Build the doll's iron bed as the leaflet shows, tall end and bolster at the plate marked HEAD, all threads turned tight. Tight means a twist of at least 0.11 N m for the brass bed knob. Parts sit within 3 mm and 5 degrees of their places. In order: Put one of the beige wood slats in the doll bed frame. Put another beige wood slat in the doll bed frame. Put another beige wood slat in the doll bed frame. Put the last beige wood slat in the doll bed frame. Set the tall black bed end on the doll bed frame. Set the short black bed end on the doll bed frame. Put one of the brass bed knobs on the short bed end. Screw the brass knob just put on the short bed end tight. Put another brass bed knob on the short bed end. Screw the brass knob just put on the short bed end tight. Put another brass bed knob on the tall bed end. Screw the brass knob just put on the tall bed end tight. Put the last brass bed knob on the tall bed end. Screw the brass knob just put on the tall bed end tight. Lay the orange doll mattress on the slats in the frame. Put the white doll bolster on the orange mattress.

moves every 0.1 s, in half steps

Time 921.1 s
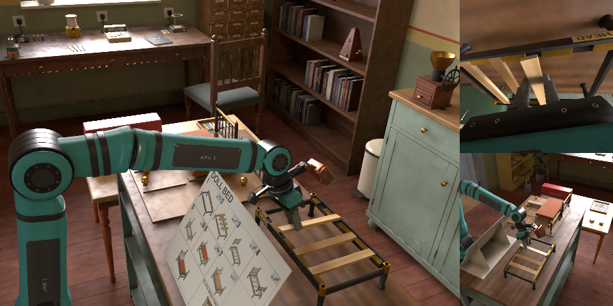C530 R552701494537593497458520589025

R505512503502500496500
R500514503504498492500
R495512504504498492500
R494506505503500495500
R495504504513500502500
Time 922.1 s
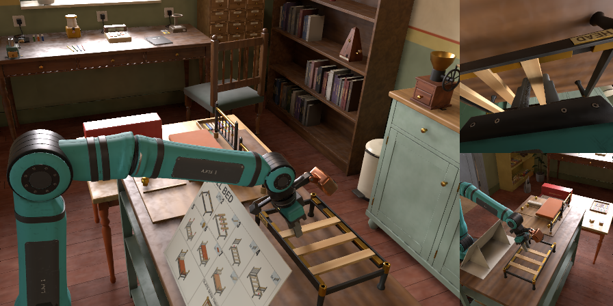C530 R553706495534593515458501591025

hold
hold
R497498500500500500510
hold
hold
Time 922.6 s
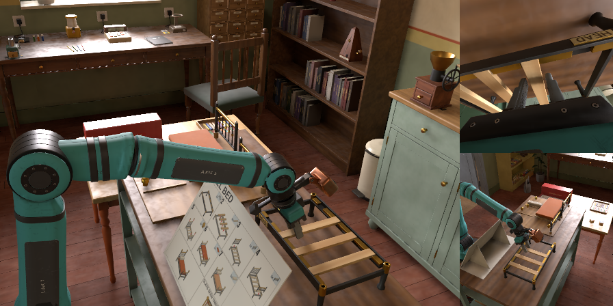C530 R553706494534593515458500591035

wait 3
R493486498
R487472498
R479456502
R469450516
R458458549
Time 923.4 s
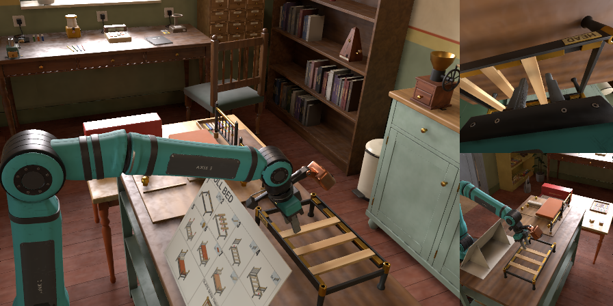C530 R550701495534593515458500591035

R448470581500500503500
R445484599
R448492599
R453498587
R456502579500500503500
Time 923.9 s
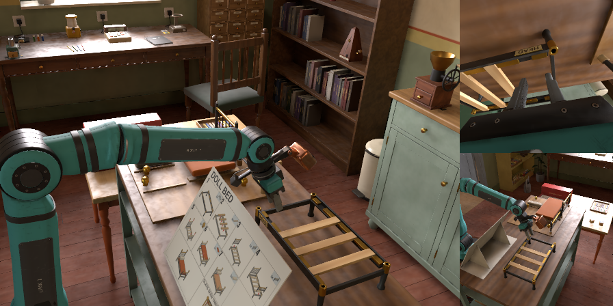C530 R538696515533593515458500591035

R452504585
R442504596
R430504603
R425504603500500503500
R416506599
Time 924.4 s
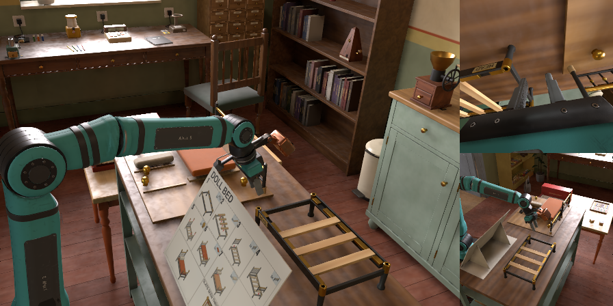C530 R526698534532594514459501591035

R413506595
R406506590500500503500
R402504585
R398506578501500504500
R393506572
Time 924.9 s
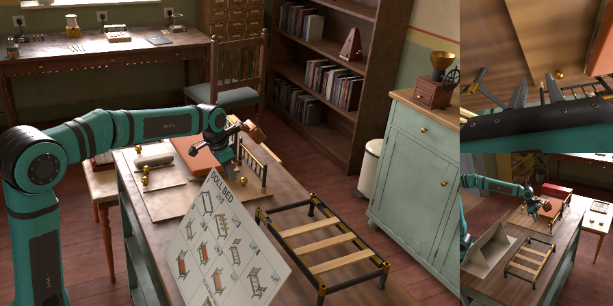C530 R505699555530594513459501591035

R395504562501500504500
R399504554
R411502544500500503500
R419504537
R416510540500498503500
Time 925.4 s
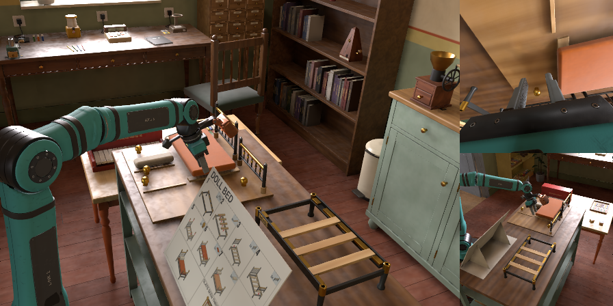C530 R481701569529595512459500591035

R407520547
R413538552500500503500
R433554548500500503500
R466554534
R490542519
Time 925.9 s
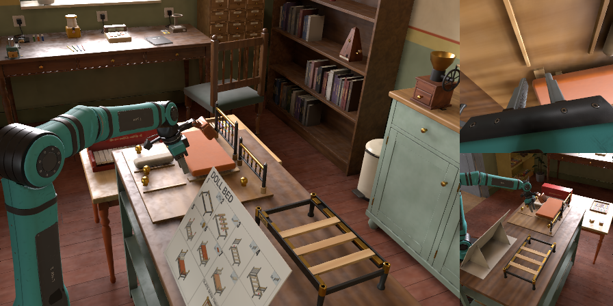C530 R464710580528595512459501591035

R501522507
hold
hold
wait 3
R502498496
hold
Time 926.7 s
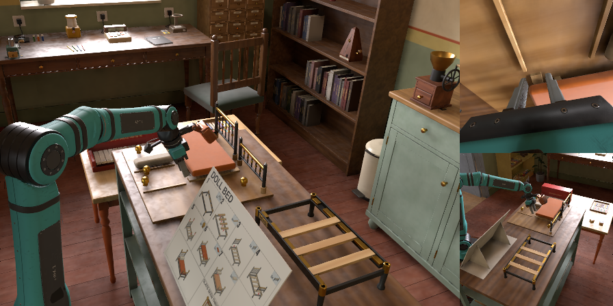C530 R465713581527596512458500591035

R502496496
hold
hold
hold
R504506499
R508516501
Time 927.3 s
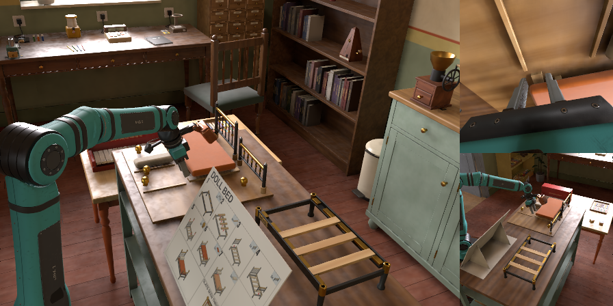C530 R465713581527595512458500591035

R514528501
R515532503
R515530503
R511522504
R506512500
